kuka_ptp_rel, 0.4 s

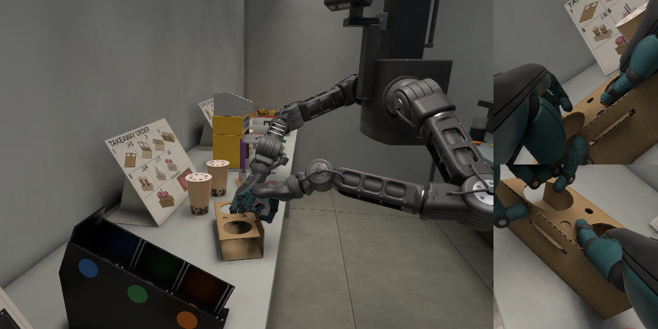R joints 69 -5 -91 70 -128 54 -121, 489 245 785, -20 17 -96, 86 50 -9, 0, tips 54 105 72, 21 103 125, 0 88 123, -13 105 121. L joints -21 54 4 127 15 -40 41, 503 349 838, 44 -1 -90, -90 4 -44, 24, tips 17 -20 106, 16 -74 108, 6 -43 74, -10 -40 66. Torso joints 271. Camera 515 1173 1246, 0 -96 -30, -100 0 0

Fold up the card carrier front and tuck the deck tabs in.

R: PTP_REL {A1 -0.04, A2 -0.06, A3 0.02, A4 -0.07, A5 -0.03, A6 0.00, A7 -0.01}
R: SET_ring({ring_x 0.1, ring_y 0.6, ring_z 0.6})
L: PTP_REL {A1 3.01, A2 5.34, A3 -1.84, A4 -1.28, A5 7.77, A6 -3.75, A7 -0.88}
L: GRIP(22.4)
L: SET_thumb({thumb_x 1.0, thumb_y 0.5, thumb_z 1.1})
